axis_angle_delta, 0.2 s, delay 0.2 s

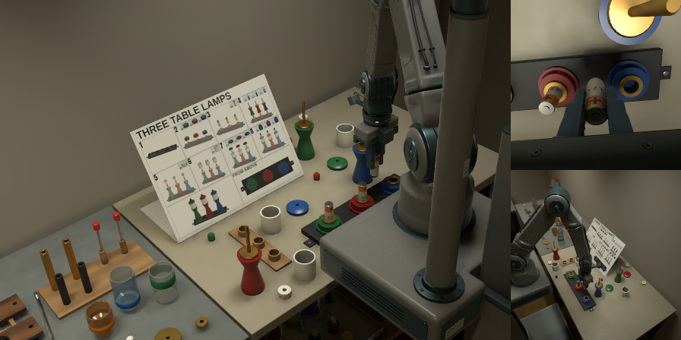R 373 -161 897, 0 1 -100, -1 -100 -1, 20. Base. Camera -610 907 1899, 67 -47 -57, -62 -78 -7

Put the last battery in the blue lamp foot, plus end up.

position: -1.6 -4.8 -1.2; rotation: -0.92 0.32 -0.25 0.2; gripper: 1.0
base: 0.0 0.0 0.0
